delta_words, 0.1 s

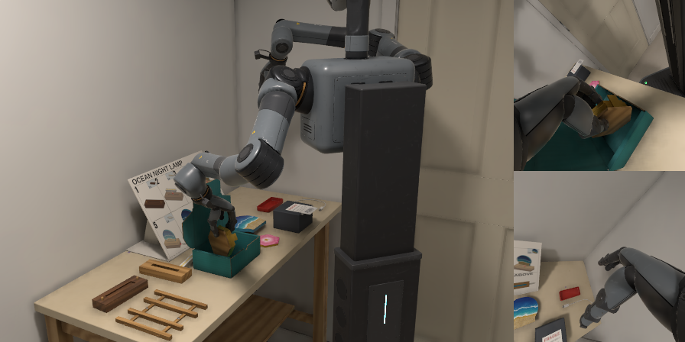R 38 270 1859, 0 100 0, -29 0 96, 96, tips 17 -13 122, 29 106 123, 6 107 125, -13 40 67. L -121 633 1450, -4 100 8, -78 2 -63, 23, tips 17 -28 123, 25 -68 124, 6 -67 124, -14 -43 56. Base. Camera 762, -1 29 96, 100 2 0

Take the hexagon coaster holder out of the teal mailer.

R right 0t500500500r500499501 L left 5 up 26 near 7 tipaway 3 ccw 5 tipright 3 close 15t502480494i499511498m500510497r500500500 B500500500
